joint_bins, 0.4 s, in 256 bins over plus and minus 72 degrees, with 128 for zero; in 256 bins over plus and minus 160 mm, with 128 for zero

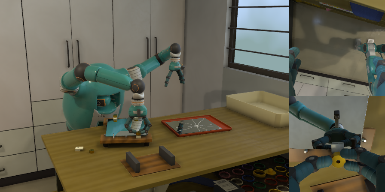R joints 141 44 -118 60 -53 77 153, 652 -139 66, 1 -1 -100, 49 87 0, 15, tips 0 -16 129, 12 13 130, -12 18 131. L joints 127 137 -70 127 -61 109 -67, 269 450 171, -1 0 -100, 0 -100 0, 126, tips 0 75 145, 12 -74 147, -12 -74 147. Torso joints 340. Base. Camera 1829 -1001 640, -77 59 -26, 61 79 0

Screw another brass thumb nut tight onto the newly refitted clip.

128 128 128 128 128 128 129 50 128 121 130 128 135 129 128 135 129 128 128 128 128 128 128 128 255 128 128 128 128 128 128 128 128 128 128 128 128 128
